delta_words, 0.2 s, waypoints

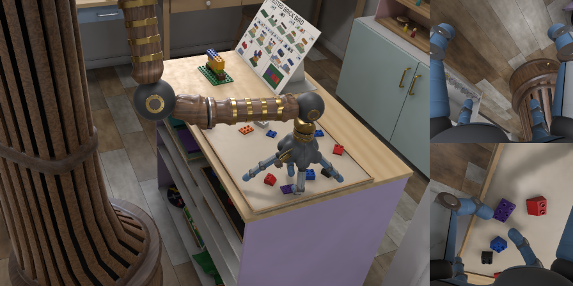R 291 968 1033, 0 100 0, -4 0 100, 44, tips 0 -32 163, 146 0 157, 0 31 163, -146 0 158. L -675 1146 1787, 0 100 0, 86 0 51, 195, tips 0 110 179, 110 0 179, 0 -110 179, -110 0 179. Base. Camera 1787, 3 62 78, 100 -5 0

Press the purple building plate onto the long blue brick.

R down 19 away 1 tipaway 0 close 1t500500500i499500500m500499500r500500500 L right 0 B500500500
